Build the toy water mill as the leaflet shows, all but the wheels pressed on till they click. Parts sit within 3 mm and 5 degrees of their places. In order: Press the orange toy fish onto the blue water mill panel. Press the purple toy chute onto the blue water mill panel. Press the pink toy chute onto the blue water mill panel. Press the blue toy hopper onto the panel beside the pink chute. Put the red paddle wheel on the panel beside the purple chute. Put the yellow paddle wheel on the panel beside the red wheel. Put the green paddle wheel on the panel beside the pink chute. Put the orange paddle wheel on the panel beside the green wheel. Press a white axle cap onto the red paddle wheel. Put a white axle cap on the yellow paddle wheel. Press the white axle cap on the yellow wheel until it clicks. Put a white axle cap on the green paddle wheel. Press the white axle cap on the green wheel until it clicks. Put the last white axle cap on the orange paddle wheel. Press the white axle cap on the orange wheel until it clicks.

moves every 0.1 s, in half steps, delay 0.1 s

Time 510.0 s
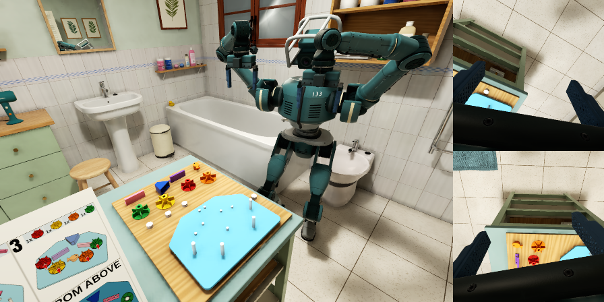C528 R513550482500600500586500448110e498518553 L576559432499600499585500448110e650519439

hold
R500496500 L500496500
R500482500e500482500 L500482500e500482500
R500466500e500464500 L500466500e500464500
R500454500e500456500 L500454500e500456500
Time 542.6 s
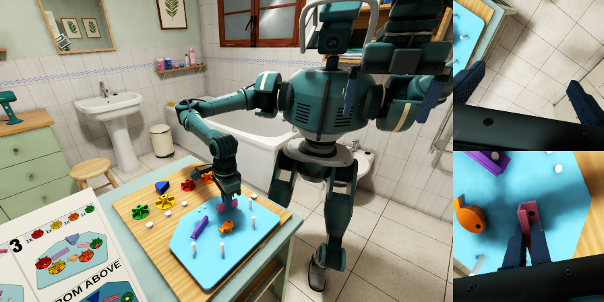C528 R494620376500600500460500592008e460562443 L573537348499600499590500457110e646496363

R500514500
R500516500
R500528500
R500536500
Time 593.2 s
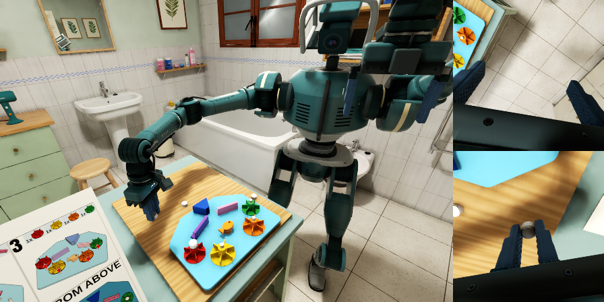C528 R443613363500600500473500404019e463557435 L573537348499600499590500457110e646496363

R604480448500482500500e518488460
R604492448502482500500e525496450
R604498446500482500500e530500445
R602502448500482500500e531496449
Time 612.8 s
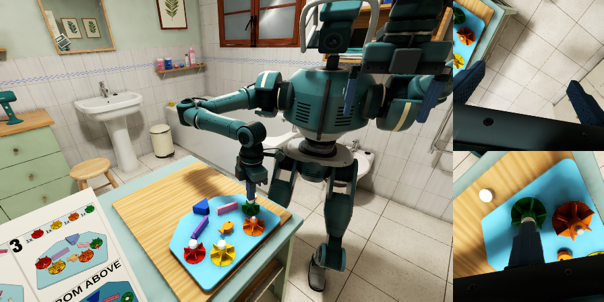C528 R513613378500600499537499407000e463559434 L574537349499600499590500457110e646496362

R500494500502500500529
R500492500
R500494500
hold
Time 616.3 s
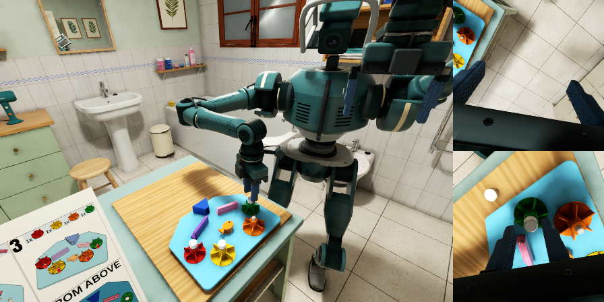C528 R514610380500600500539500408035e463558435 L573537348499600499590500457110e646496362

R523522575500474500500
R516546558500480500500
R509554531
R503546512
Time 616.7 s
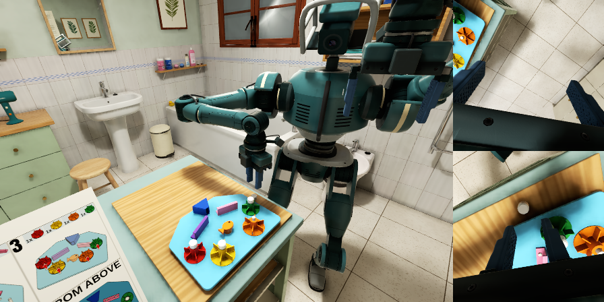C528 R518612393500600499554500416035e460558442 L574537348499600499590500457110e646497363

R502532502
R500516500
R500504500500498500500
R500500500
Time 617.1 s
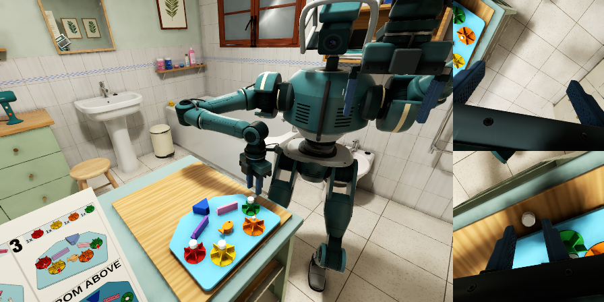C528 R518619395500600500554500416035e460561443 L573537348499600499590500457110e646497363

hold
R500504500
R500518500500502500500
R500534500
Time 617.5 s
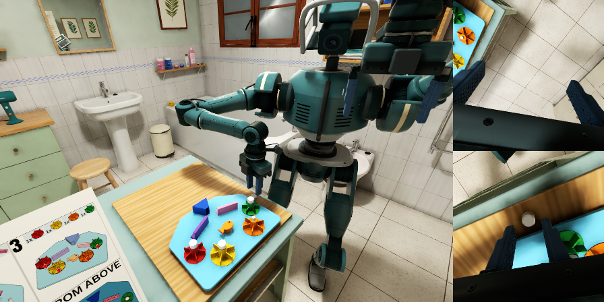C528 R518620395500600500555500416035e460561443 L573537348499600499590500457110e646497363

R500536500
R500530500500500500465
R500518498
hold
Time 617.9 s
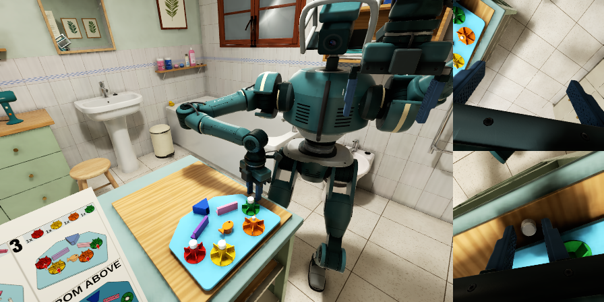C528 R518627395500600500554500416034e461565443 L573537348499600499590500457110e646497363

R500502500
hold
hold
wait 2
R500478502
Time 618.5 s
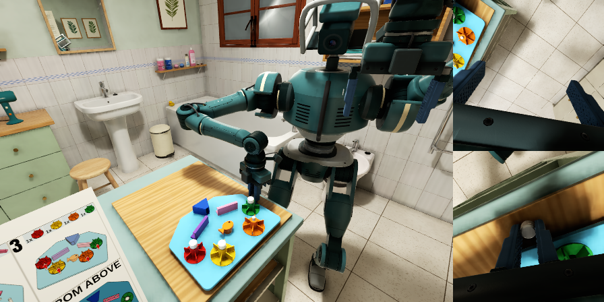C528 R518627395500600500554500416019e461565443 L573537348499600499590500457110e646497363

R500454500
R497426486
R495412469
R492424437
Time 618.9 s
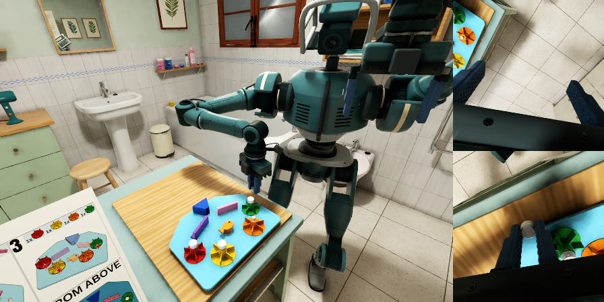C528 R518616393500600500554500416019e461561442 L573537348499600499590500457110e646497363

R488446404e523470436
R485472388e529480429
R485492386e533494431
R488512402e532506441
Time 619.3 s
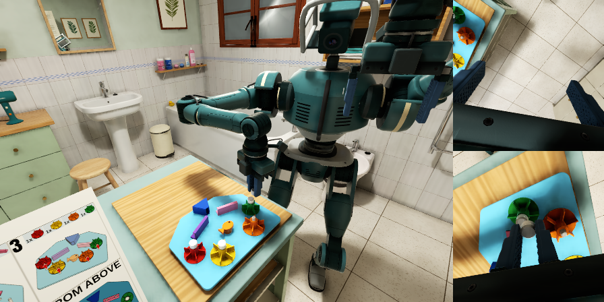C528 R515606373500600501554501416019e465555430 L573537348499600499590500457110e646496362

R489524425e526510456
R492532457e514510477
R498532484e507512491
R498520496
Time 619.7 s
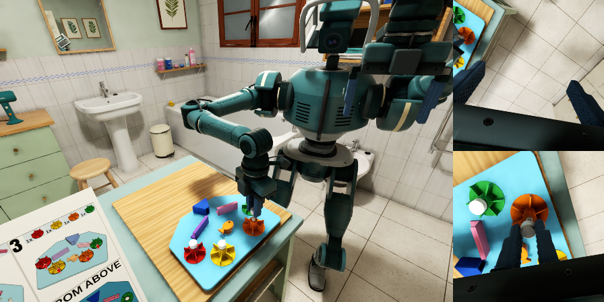C528 R514611359500600500554500416019e470556421 L574537348499600499590500457110e646496362

hold
hold
hold
R502502502
R502504502
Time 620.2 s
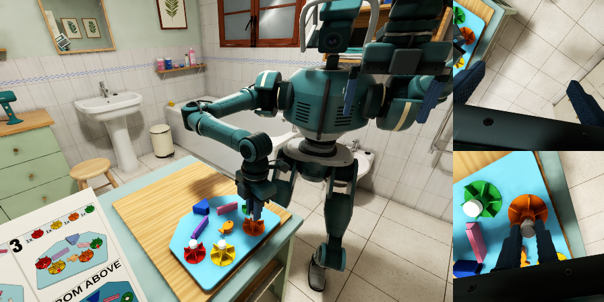C528 R514612359500600500554500416019e471558421 L573537348499600499590500457110e646496362

R500506500
R500510500
R500514500
R500516500
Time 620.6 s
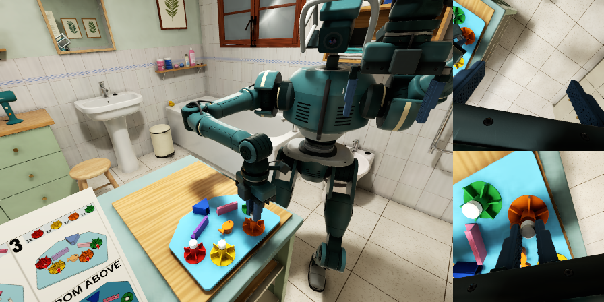C528 R514614359500600500554500416019e471558421 L573537348499600499590500457110e646496362

R500516500
hold
hold
R500504500500500500510
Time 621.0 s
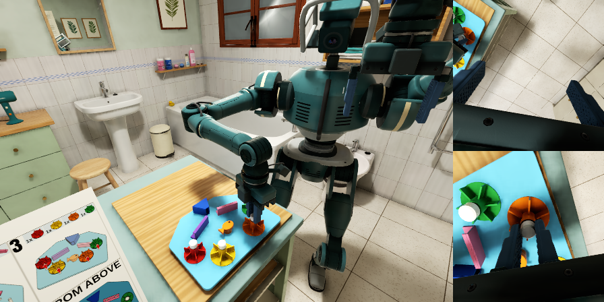C528 R514616359500600500554500416019e471559421 L573537348499600499590500457110e646496362

hold
hold
hold
R500492500
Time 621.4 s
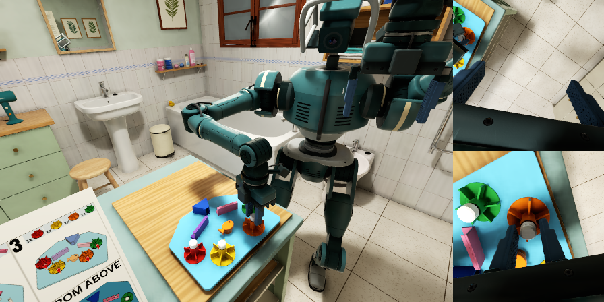C528 R514616359500600500554500416029e471559421 L573537348499600499590500457110e646496362

R500484500
R500480500
R500482500
R500488500
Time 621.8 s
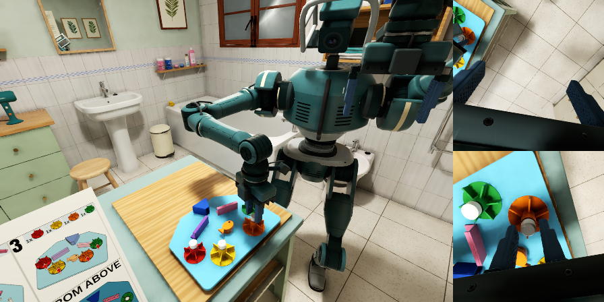C528 R514613359500600500554500416029e470558421 L573537348499600499590500457110e646496362

R500494500
hold
hold
R500500500500500500471
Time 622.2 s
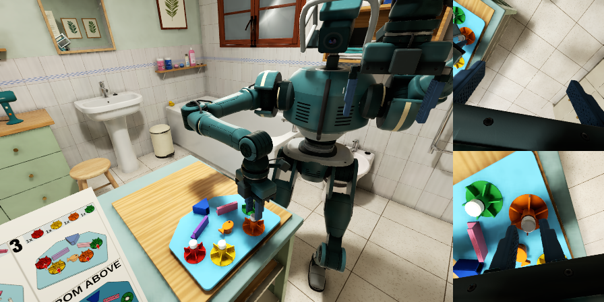C528 R514612359500600500554500416029e470557421 L573537348499600499590500457110e646496362

hold
hold
hold
hold
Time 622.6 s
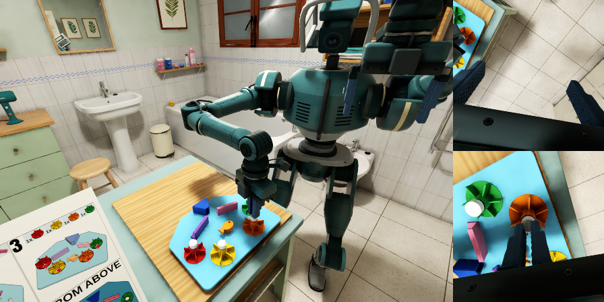C528 R514612359500600500554500416004e470557421 L573537348499600499590500457110e646496362

hold
R500506500
R500514500
R500522500
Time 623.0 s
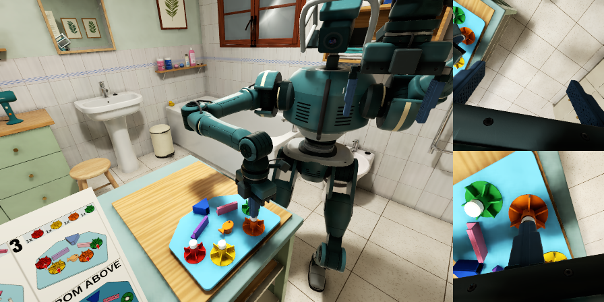C528 R514613359500600500554500416000e470558421 L573537348499600499590500457110e646496362

R500532500
R500538500
R500538500
R500532500
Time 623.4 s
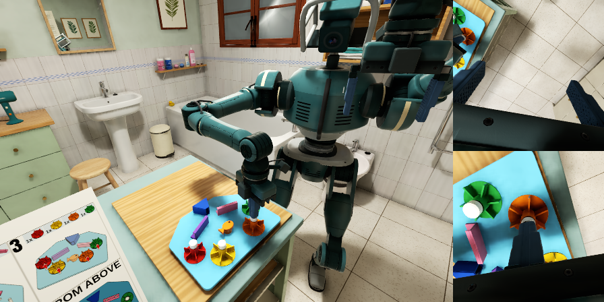C528 R514613359500600499554499416000e470558421 L574537349499600499590500457110e646496362

R500520500
R500508500
R500498500
R500492500500500500529
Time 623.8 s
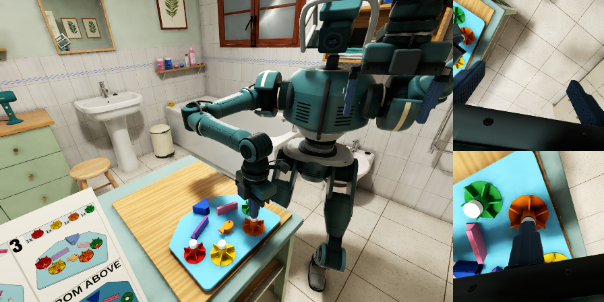C528 R514613359500600500554500416000e470558421 L574537348499600499590500457110e646496362

hold
hold
hold
hold
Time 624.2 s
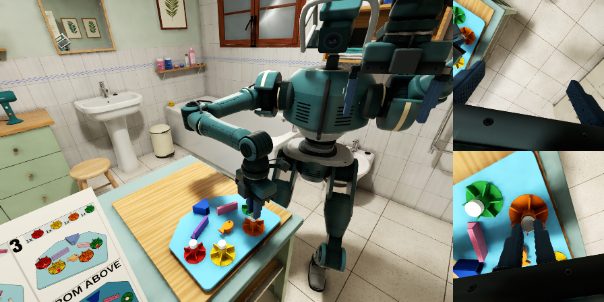C528 R514612359500600500554500416020e470558421 L573537348499600499590500457110e646496362

hold
R500504500
R500514500
R500520500
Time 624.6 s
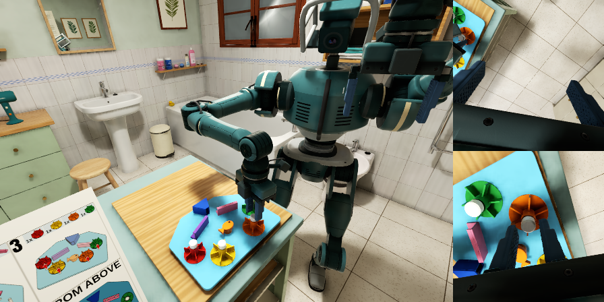C528 R514612359500600500554500416029e470558421 L573537348499600499590500457110e646496362

R500518500
R500512500
hold
hold
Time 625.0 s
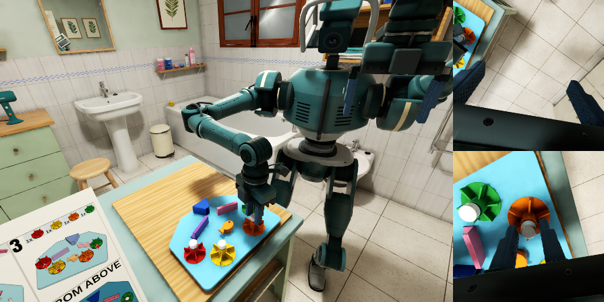C528 R514616359500600500554500416029e471559421 L573537348499600499590500457110e646496362

R500500498500500500471
hold
hold
hold
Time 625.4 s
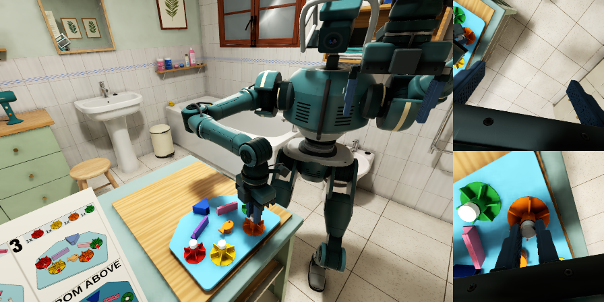C528 R514616359500600500554500416019e471559421 L573537348499600499590500457110e646496362

hold
R502494500
R502490500
hold
hold
